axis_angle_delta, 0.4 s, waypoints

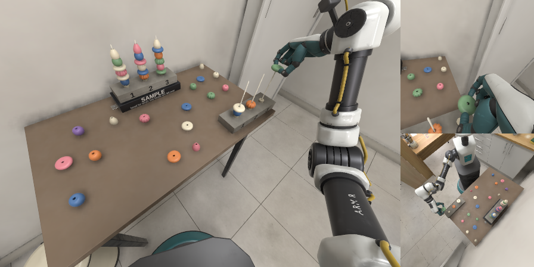R 604 -403 168, 11 41 -91, 96 -27 0, 21, tips 16 22 107, 17 71 108, 6 44 66, -10 42 59, -21 41 53. Base. Head -14 37. Camera 207 -26 409, 59 -19 -79, -24 -97 6

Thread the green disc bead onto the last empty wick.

position: 0.0 0.0 -7.1; gripper: 0.6; thumb: 0.0 0.3 -0.1; index: 0.1 -0.5 -0.1; middle: 0.0 0.0 0.0; ring: 0.0 0.0 0.0; little: 0.0 0.0 0.0
base: 0.0 0.0 0.0
